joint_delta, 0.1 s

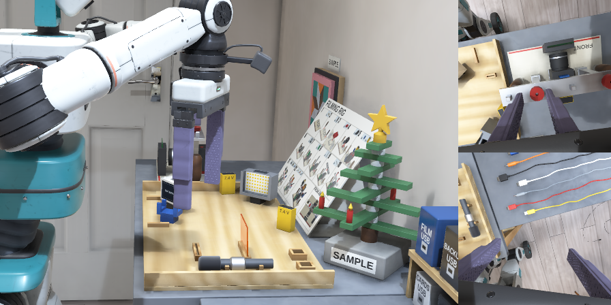R joints 133 82 -105 117 -71 111 -117, 330 -389 253, 0 0 -100, -42 -91 0, 128. L joints 128 76 -118 94 -81 98 13, 418 474 192, 0 0 -100, 6 100 0, 43. Torso joints 383. Base. Camera 219 -1315 535, 16 96 -24, 99 -15 5

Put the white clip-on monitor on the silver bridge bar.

L536490493555526515491515 B500500500
